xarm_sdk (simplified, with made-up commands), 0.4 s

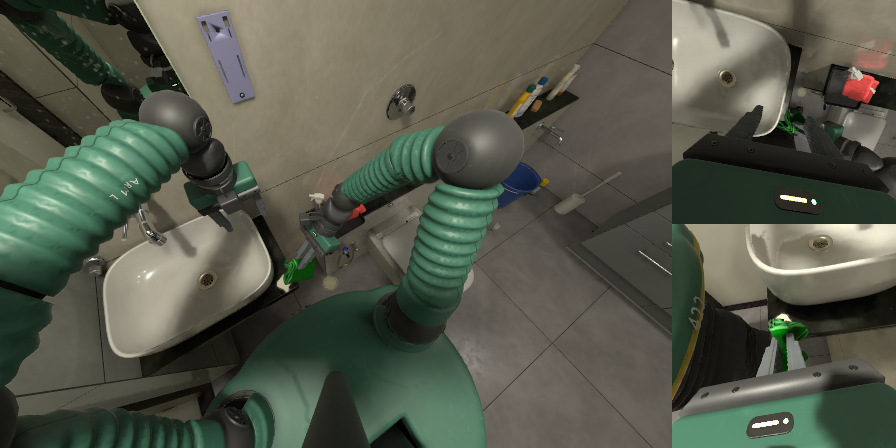R 339 -58 783, -6 64 -76, 99 10 0, 12. L 422 10 987, 9 0 -100, 0 -100 0, 71. Base. Camera 89 -35 1430, 42 -25 -87, -51 -86 0
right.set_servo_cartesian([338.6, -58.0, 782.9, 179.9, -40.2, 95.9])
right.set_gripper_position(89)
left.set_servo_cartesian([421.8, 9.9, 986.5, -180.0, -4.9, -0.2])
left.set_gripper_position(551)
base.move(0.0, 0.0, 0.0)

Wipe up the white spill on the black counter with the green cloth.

right.set_servo_cartesian([331.6, 8.6, 768.0, 179.7, -40.2, 96.4])
right.set_gripper_position(47)
left.set_servo_cartesian([422.2, 10.1, 986.4, -180.0, -4.9, -0.2])
